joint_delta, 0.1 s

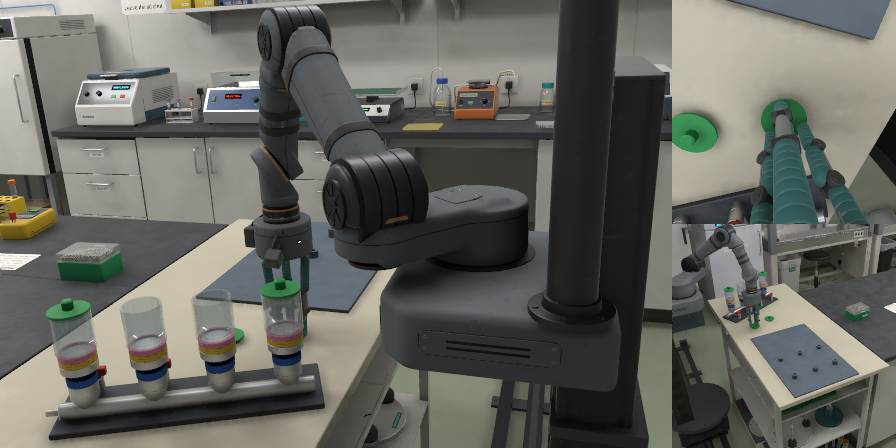R joints -47 93 44 113 -7 26 -18, 408 -137 30, 0 0 -100, -58 -82 0, 31. Torso joints 769. Base. Camera -38 846 564, 32 -90 -31, -95 -31 -6

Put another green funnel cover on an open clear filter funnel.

R499500505499502494501497 B500500500
